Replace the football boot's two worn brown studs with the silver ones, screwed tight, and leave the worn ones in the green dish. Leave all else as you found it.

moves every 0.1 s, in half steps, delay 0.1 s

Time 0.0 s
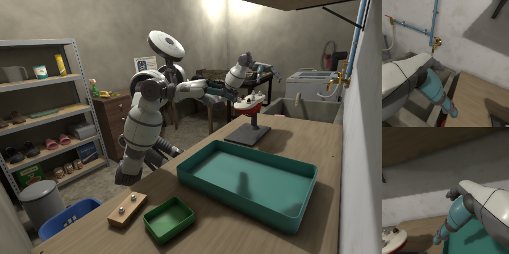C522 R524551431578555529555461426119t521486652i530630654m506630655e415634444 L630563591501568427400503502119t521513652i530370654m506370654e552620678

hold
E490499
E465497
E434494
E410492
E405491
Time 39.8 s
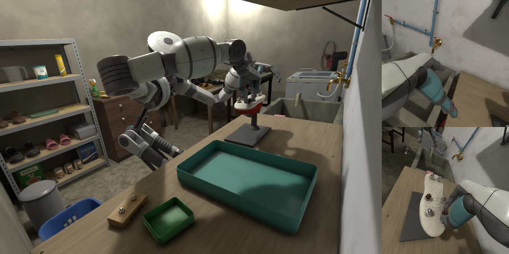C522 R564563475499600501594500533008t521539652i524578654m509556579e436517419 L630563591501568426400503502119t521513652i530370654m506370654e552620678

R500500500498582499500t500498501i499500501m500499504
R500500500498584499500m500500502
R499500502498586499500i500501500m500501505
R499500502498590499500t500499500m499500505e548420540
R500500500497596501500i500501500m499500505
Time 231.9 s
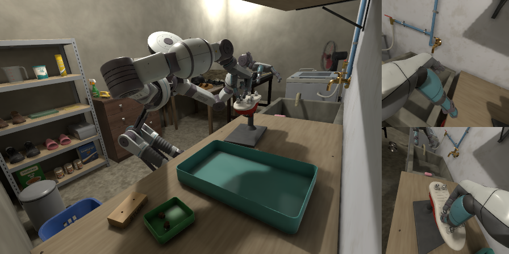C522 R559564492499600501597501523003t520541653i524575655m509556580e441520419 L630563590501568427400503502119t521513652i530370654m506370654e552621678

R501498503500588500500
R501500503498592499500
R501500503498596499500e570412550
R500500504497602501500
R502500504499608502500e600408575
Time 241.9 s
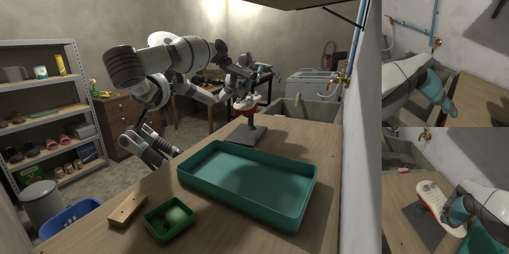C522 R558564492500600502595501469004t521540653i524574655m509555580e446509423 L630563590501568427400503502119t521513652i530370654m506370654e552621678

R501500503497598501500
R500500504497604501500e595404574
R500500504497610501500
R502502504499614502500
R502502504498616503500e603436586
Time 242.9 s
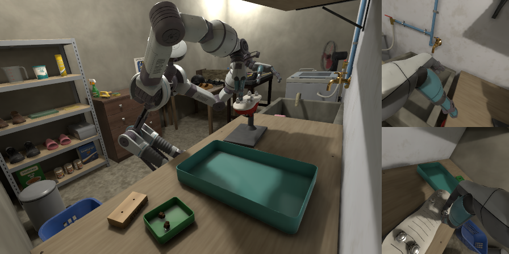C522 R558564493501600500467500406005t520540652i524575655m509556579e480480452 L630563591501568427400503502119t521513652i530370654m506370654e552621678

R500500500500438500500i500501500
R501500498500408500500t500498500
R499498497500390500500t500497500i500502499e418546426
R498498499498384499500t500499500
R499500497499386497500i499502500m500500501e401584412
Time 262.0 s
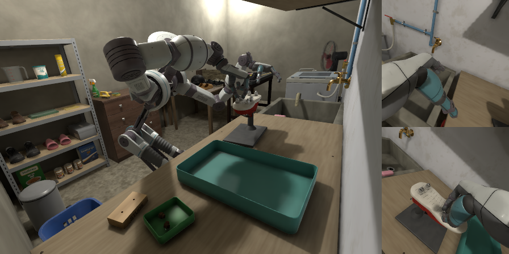C522 R558564493506600498591494458000t517543652i527571654m509555579e447504426 L630563591501568427400503502119t521513652i530370654m506370654e552621678

R499500502498536499500t513531488
R500500500498534499500
R500500500499526502500
R500500500499516502500
R500500500500508500500t515531488i503471487
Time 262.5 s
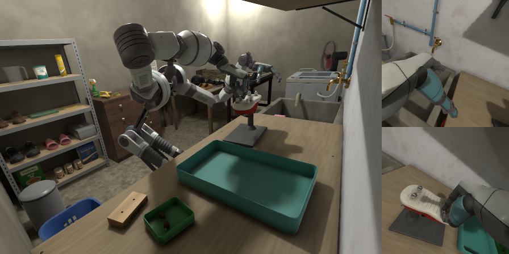C522 R558563493505600496576494435000t516543652i527571654m509556579e454496431 L630563591501568427400503502119t521513652i530370654m506370654e552621678

R498500499500504500500
hold
R498500499t518532487i505472487
hold
R497500498500508500500
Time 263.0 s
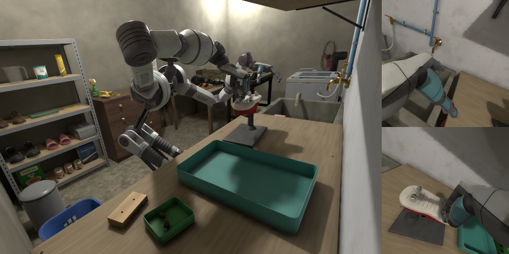C522 R558563494505600496575494434000t515543652i524571654m509556579e455495431 L630563591501568426400503502119t521513652i530370654m506370654e552621678

R497500498500514500500
R497500498500514500500
R497500498499512502500t520532487i505473488
hold
R497500498500506500500t522533487
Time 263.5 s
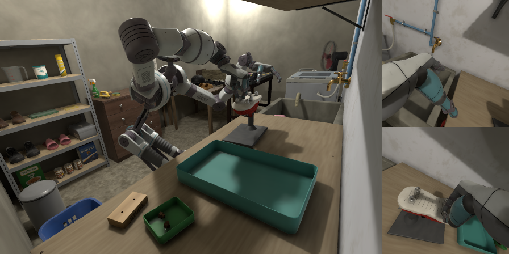C522 R558563493504600496569494428000t515543652i526571654m509556579e457493433 L630563591501568426400503502119t521513652i530370654m506370654e552621678

Ri503472487
hold
Rt516525491i501476490
R500500500500500500500t505508498i499492497
R498500499499498502500t499500500i501500500e500508496
R497500498500498500500t502500500i503501500
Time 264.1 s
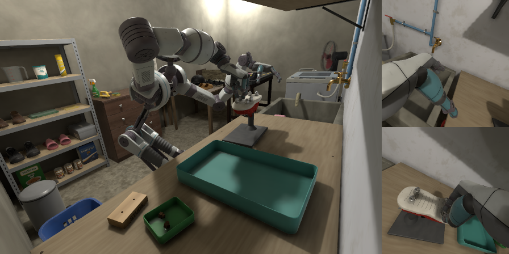C522 R558563494505600496569494428002t514542652i525572654m509556579e457493433 L630563591501568426400503502119t521513652i530370654m506370654e552621678

R498500496500496500500t502500500i501501500
R498498499500496500500t502499500
R500494500500494500500t501497500i499502500
R499478502499490497500t502493500i498507500m500499504
R497454505498484496500t504492500i497510499m500500507
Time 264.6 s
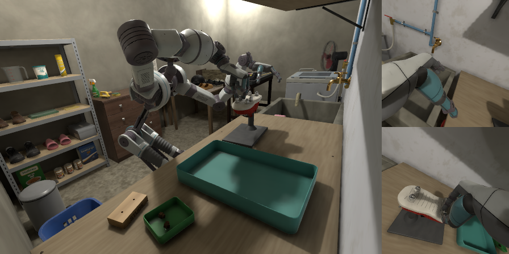C522 R558563493505600496572494431005t516540653i527575655m509556579e456495432 L630563591501568427400503502119t521513652i530370654m506370654e552621678

R491430520497476494500t504495501i497507500m500500507
R487418539496470491500t503499500i498501500m500500508
R480420558496466491500t502498500i499502500m500499506e473488503
R478428568496466491500t502494500i499505500m500499505e483486506
R481444563497472494500t501491500i498509500m500500503e489486507
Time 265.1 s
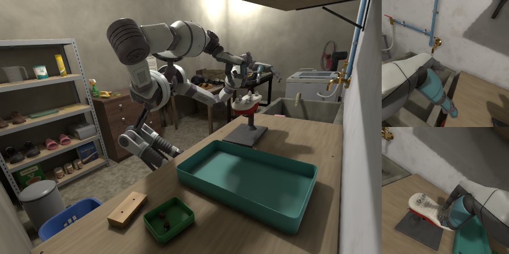C522 R555546500512599494585487448015t520533653i523583655m509555589e448493432 L630563591501568426400503502119t521513652i530370654m506370654e552621678

R485460549499478495500t500489500i498510500m500500502
R491480527499488497500t500489500i499511500
R498492508t500489500i499511500
Rt500488500i500511500
Rt500488500i500511500
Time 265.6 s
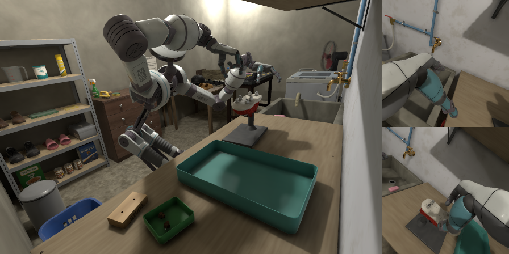C522 R552537511517598494591482463038t521518653i521598655m509554593e446490433 L630563591501568426400503502119t521513652i530370654m506370654e552621678

Rt500488500i500511500
Rt500489500i500511500
R500502500t500489500i500511500
R502502501t500489500i500511500
Rt500489500i500510499
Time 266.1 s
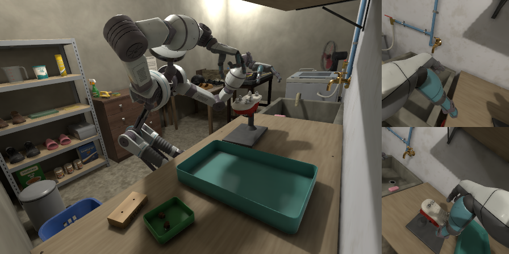C522 R553537511517598495591483463068t521498653i521618655m509554593e446490433 L630563591501568427400503502119t521513652i530370654m506370654e552621678

Rt500490499i500509498
hold
hold
hold
hold
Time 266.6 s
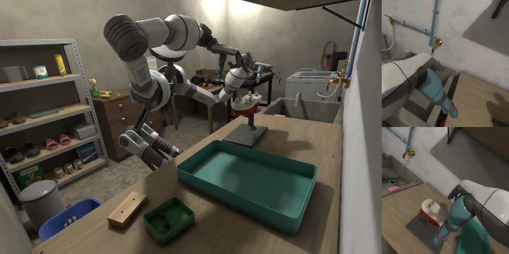C522 R553537511517598495591483463084t521487652i521629653m509554593e446490433 L630563591501568427400503502119t521513652i530370654m506370654e552621678

hold
hold
hold
hold
hold
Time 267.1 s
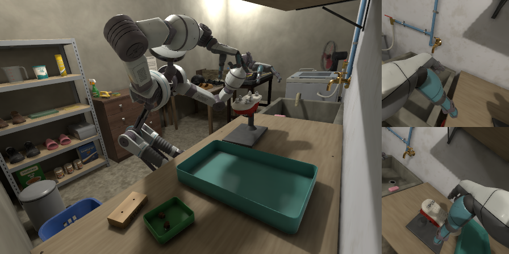C522 R553537511517598495591483463085t521487652i521629653m509554593e446490433 L630563591501568427400503502119t521513652i530370654m506370654e552621678

hold
hold
hold
hold
hold
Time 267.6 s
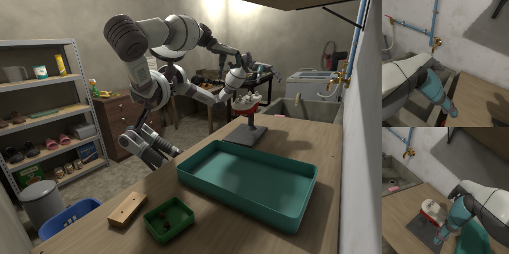C522 R553537511517598495591483463085t521487652i521629653m509554593e446490433 L630563591501568427400503502119t521513652i530370654m506370654e552621678

done
